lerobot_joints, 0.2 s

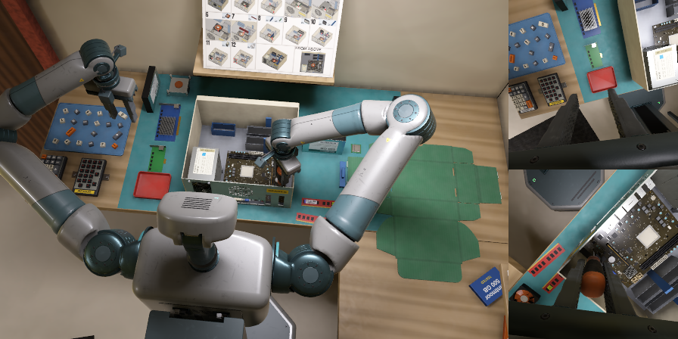R joints 118 33 -125 132 -84 62 145, 442 -158 1014, 0 -1 -100, 82 58 -1, 29. L joints 111 57 -85 114 -69 106 -126, 500 319 1218, 0 0 -100, -12 -99 0, 50. Torso joints 761. Base. Camera -240 -151 2401, 45 5 -89, 9 -100 -1
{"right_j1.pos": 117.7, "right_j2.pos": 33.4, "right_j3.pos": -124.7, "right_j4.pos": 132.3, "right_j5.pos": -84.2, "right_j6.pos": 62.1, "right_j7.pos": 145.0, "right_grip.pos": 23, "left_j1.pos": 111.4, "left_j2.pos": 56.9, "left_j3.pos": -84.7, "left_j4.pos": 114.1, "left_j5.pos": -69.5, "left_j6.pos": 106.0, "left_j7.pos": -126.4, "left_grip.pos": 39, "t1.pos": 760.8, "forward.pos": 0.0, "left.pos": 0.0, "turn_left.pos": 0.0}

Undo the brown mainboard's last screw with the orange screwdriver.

{"right_j1.pos": 114.1, "right_j2.pos": 35.3, "right_j3.pos": -121.4, "right_j4.pos": 132.3, "right_j5.pos": -85.8, "right_j6.pos": 65.2, "right_j7.pos": 106.2, "right_grip.pos": 16, "left_j1.pos": 111.5, "left_j2.pos": 56.9, "left_j3.pos": -84.7, "left_j4.pos": 113.9, "left_j5.pos": -69.4, "left_j6.pos": 106.1, "left_j7.pos": -126.5, "left_grip.pos": 39, "t1.pos": 759.9, "forward.pos": 0.0, "left.pos": 0.0, "turn_left.pos": 0.0}
